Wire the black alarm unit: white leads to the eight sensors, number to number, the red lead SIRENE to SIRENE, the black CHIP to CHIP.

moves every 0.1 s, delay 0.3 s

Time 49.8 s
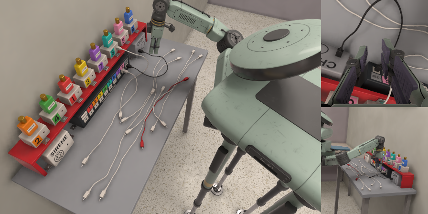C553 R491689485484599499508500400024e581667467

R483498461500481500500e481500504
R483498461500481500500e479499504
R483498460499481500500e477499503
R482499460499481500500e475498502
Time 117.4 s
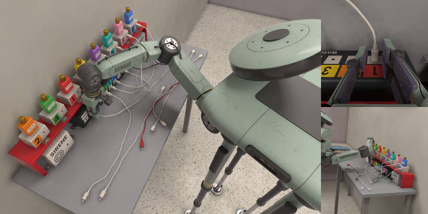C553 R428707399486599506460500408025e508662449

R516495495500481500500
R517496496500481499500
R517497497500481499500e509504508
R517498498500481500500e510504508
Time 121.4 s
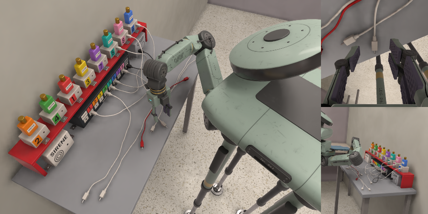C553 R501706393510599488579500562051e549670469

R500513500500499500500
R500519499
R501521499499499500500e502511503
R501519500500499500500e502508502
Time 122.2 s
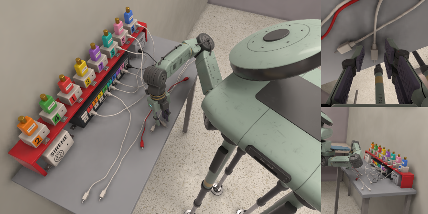C553 R501716393510599488578500563031e549675471

R500500500500500500475
R500500500
hold
hold
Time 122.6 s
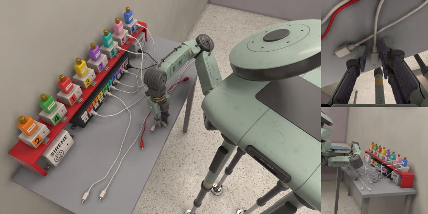C553 R501717393510599488578500563025e548676471

hold
hold
hold
hold
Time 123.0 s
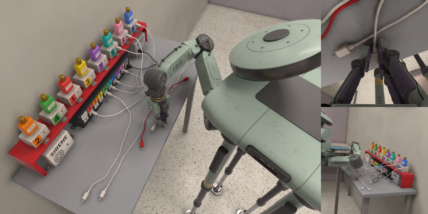C553 R501717393510599488577500563013e548676471

R500492500500501500500
R500484500500504500500
R500482500500510500500
R499484500500516500500e512483497
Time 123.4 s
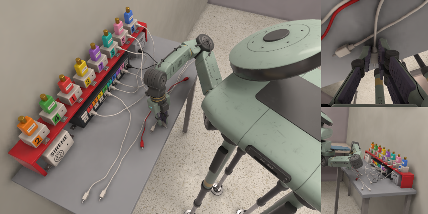C553 R501717393510599488578500563013e548676471

R496486501500519500500e514482497
R493488503500519500500e512485497
R489490504499519500500e509487496
R487492504500519500500e508486496
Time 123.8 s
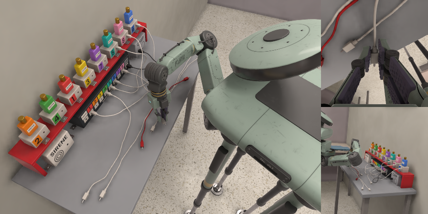C553 R501710393508599487586500551013e551670470

R487494504500518500500e506486495
R486496505500519501500e505489496
R486497506500519501500e498502501
R486498506500519500500e495504501
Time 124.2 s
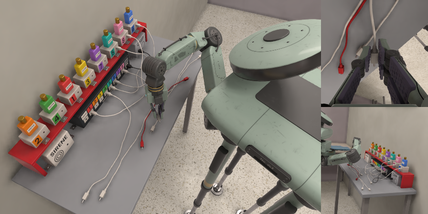C553 R496706395504599485598500522013e555664468

R485499505500519500500
R485499505500519501500e497499499
R486499506500518501500e493507502
R486499506500518500500
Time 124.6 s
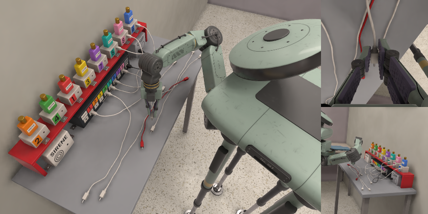C553 R490704397499599484600500492013e555663468

R486499505500519500500e496496498
R486499505500519500500e493503500
R485500506500519500500e493502500
R485500506500518500500e496495498
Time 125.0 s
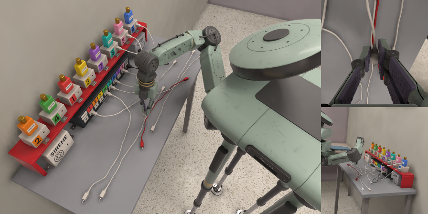C553 R484704399495599485595500468013e553663467

R486499505501519501500e492500499
R486499505501519501500e491504500
R485499506500518500500e494497498
R485499506500518500500e493497498
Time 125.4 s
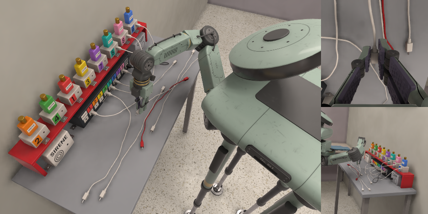C553 R477704402491599487580500440013e551662467

R486499505500519501500e490503500
R486500505500519501500e492500499
R486499506500519500500e492497497
R486499506500519500500e488504499
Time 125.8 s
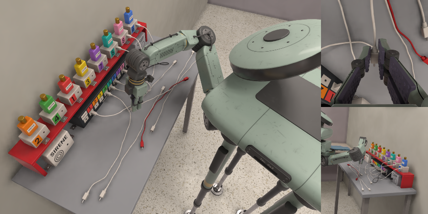C553 R471703404488599490562500422013e547662466

R485499506500519500500e488502498
R485500506500518500500
R486499505500519501500e492495496
R486499505500519501500e487504498
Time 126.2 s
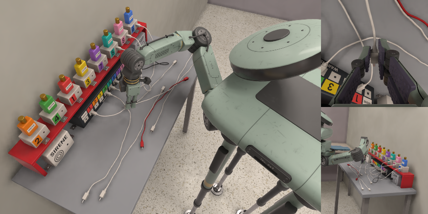C553 R465703407485599494537500407013e543663466

R486501506500518500500e487504498
R486502506500518500500e490495495
R486501506500519500500
R486502505500519501500e489499496
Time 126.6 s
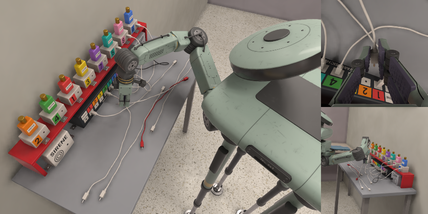C553 R458703409484599499506500400013e538662465

R486503506500519501500e485508498
R486505506500518500500e486505497
R483511507500513500500
R478515509501508500500
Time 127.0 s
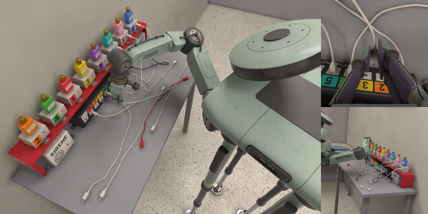C553 R452704412484599503477500403013e533661463

R478513509500504500500
R481507508
R489502505
hold
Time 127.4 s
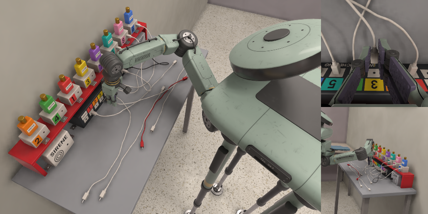C553 R443709415486599506461500408013e527664461

R500500500
hold
R500500500
R498501501
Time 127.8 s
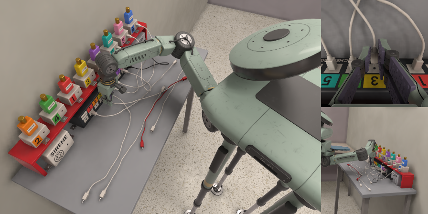C553 R439710417485599506460500408013e524665461

R496501501
R495500502500501500500
R495500502
R495500502
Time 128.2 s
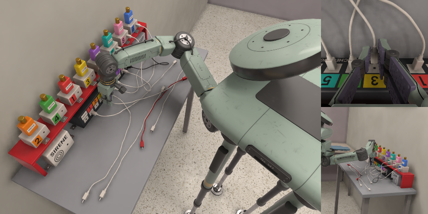C553 R439710417485599506460500408013e524665461

R494500502
R494500502
R494500503501500501500
R494500503
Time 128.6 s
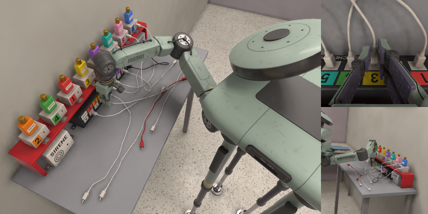C553 R437710418486599506460500409013e522666460

R492500504
R491500504
R490500505
Re499497498
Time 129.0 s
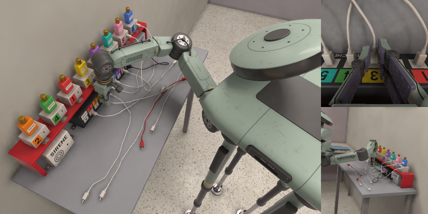C553 R436710419487599507460501408013e521666459

hold
hold
hold
R497500502
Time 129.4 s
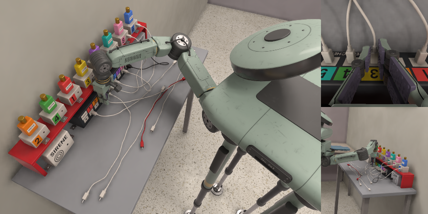C553 R435710419487599506460501408013e520666459

R500500501500501502512
R500500500
hold
hold
R501499500
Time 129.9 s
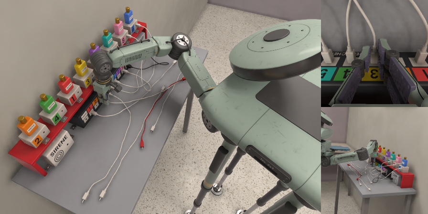C553 R435710419486599506460500408014e521665459

R504492499
R509484496500501500500
R517481494501508500500
R524483494501515500500e515482499
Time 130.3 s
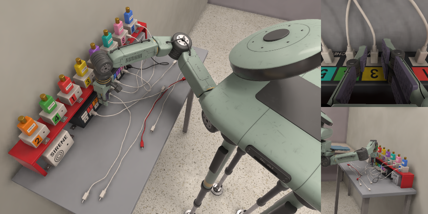C553 R435710419486599506459500409025e521665459

R527488500500518500500e521484502
R528492510499520500500e525488505
R526496519499520500500
R524499523500519500500
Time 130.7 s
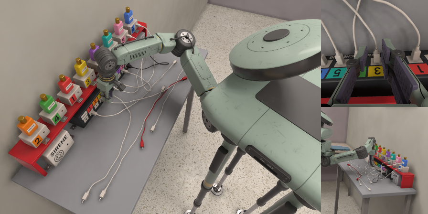C553 R441703417486599509449501414025e525660459

R524500522500519499500
R527500520500520499500e524502507
R529500516500519499500e522509509
R529500514500519499500
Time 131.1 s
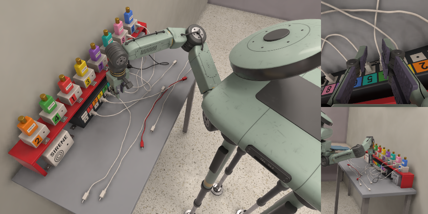C553 R453701424488599512427500432025e537657462

R530500514500519500500
R530499513500519500500
R531499513500520499500
R530500513500519499500
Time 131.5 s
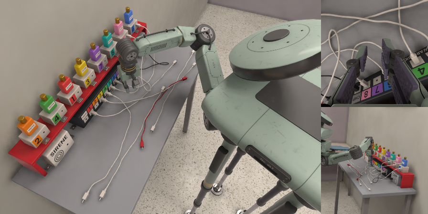C553 R465701431493599515410500457025e547658465

R530500513500519499500
R531500513500519500500e532495496
R531500512500519500500e532495495
R531500513500520499500e531496494
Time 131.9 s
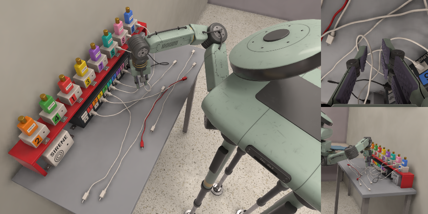C553 R479701437498599516401500485025e560657465

R530500513499519499500e530497493
R530500513500519500500
R531499513500520500500
R531500513500519499500
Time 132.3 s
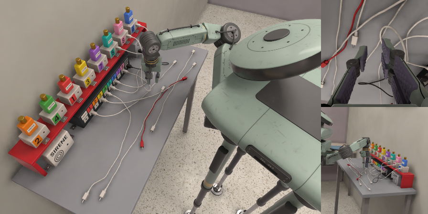C553 R492701443502599516401500514025e574656463

R530500513500519499500
R530500513500519500500
R530501513500519500500
R530503512500519499526
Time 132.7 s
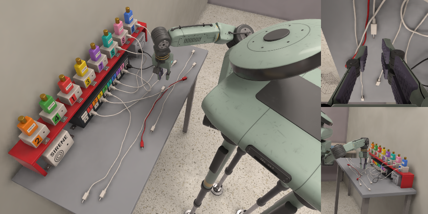C553 R506700448507599514409500542025e588655460

R530507513500520499500
R528510514500519500500
R525512513500514500500e523505487
R521511510500508500500
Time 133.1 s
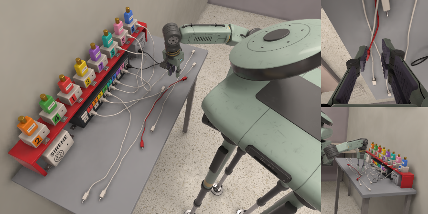C553 R519701454510599512425500566025e601656454

R512507506
R504502502500501499500
R500500500
hold
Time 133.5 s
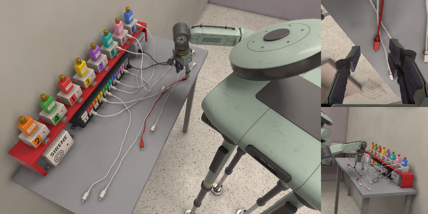C553 R530706459512599509441500581051e611659449

R500501501500500501470
R500506503499501503500
R500512505497503504500
R501518506497503505500
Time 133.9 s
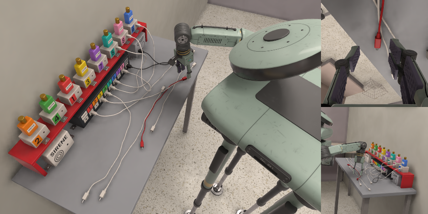C553 R531706460513599509442501581051e612659448

R501522505498503505500
R501519503
R500513501
R500507500
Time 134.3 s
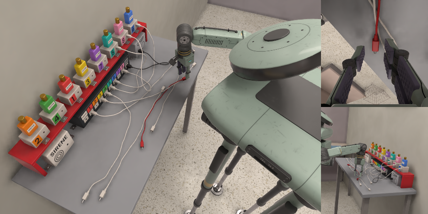C553 R531711462508600505445500583030e615664449

hold
R500500500499500500500
R500500500499500500479
hold
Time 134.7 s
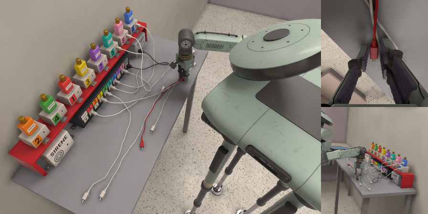C553 R531717462506600504446499584021e617669449

hold
hold
hold
hold
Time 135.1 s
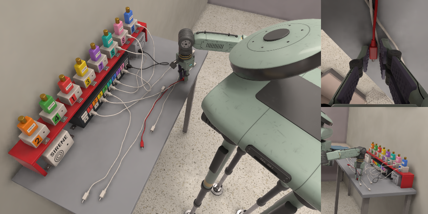C553 R531718462506600504446500584015e617669449

hold
hold
R499493500500497500500
R497487501500494500500
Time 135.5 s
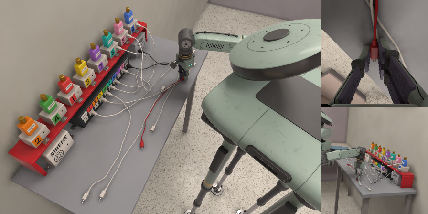C553 R531717462506600504446500584013e617669449

R492488505500489500500
R487493509500485500500
R484497510500482500500e485500511
R483499510501482500500e485502511
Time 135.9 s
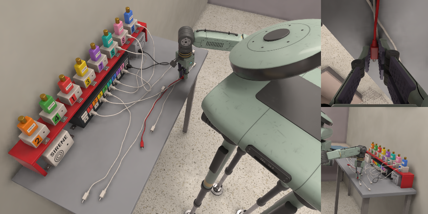C553 R530714463505600504441500580013e616668449

R483500510501482500500e486505512
R483501510500481500500e485505512
R484503510500481500500e487499508
R486506509500483500500e491493503
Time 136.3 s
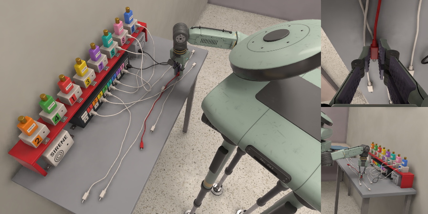C553 R523713467504600506422500562013e610669454

R490510506500488501500e495496501
R496512502500494501511
R499508500
hold
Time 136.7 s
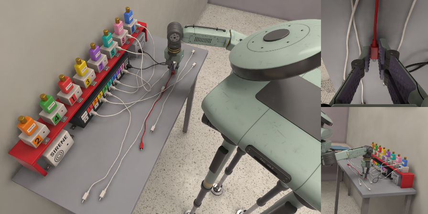C553 R517714471503600506409501542013e604668458

hold
hold
hold
R500491500501501500500
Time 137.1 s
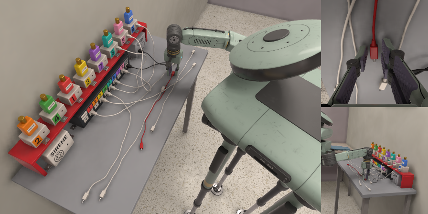C553 R516717471502600506407500537024e604669458

R501480501502503499500
R507470503502506499500
R515466507502507499500
R529472515503508499500
R541484521503509498527e526495480
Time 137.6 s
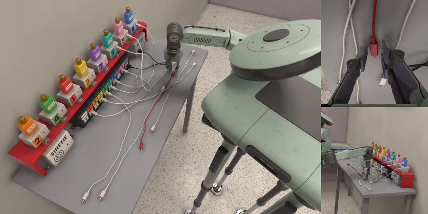C553 R516713472503600508408500538024e603667458

R546497524502510498500e529501479
R544506523502509498500e526506482
R535512518502506498500e521510487
R524512512e515509491
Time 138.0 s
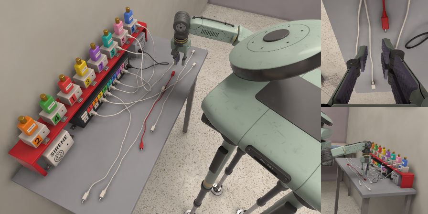C553 R528702477505599511413499549025e610663451

R512508506501501499500
R504503502
hold
hold
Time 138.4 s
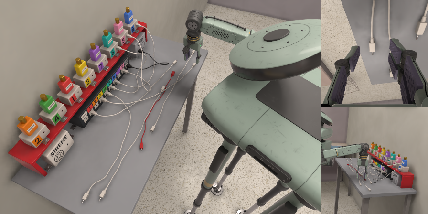C553 R543706485508599512418500557051e620666445

hold
R500506500500499500474
R500513500
R501518500
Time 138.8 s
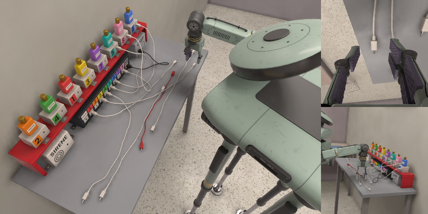C553 R544706486509599513418500557051e620667445

R501520501500499500500
R500519500
R500514500
R500506500
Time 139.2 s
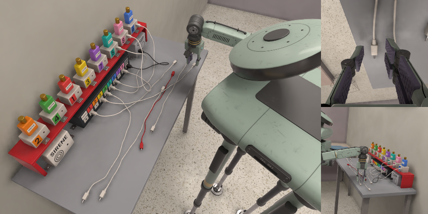C553 R544712486509599513418500557033e621669445

hold
hold
R500500500500500500475
hold
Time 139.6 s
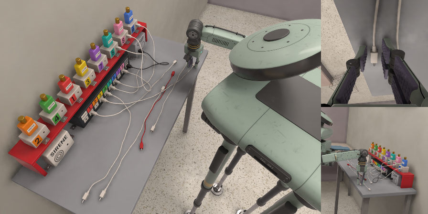C553 R544717486509599513417500556025e622673446

hold
hold
hold
hold
hold
